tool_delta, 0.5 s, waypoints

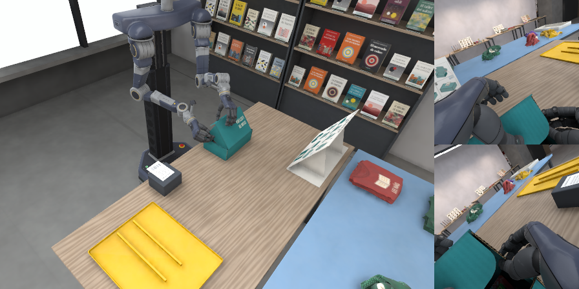R 44 977 1172, 93 30 -22, -23 0 -97, 0, tips 14 38 124, 23 53 125, 4 52 124, -12 45 119, -28 50 109. L 95 902 1213, -18 89 -43, -55 27 79, 73, tips 16 -1 124, 21 -89 125, 4 -89 125, -13 -90 121, -28 -92 108. Base. Camera 1088, 5 66 75, 100 -7 0

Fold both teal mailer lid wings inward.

R495499501501499500500t502524491i498486494m500494497r500499500l500499500 L496500505501500500487t499496500i500511500m500510500r500511500l500511501 B500500500
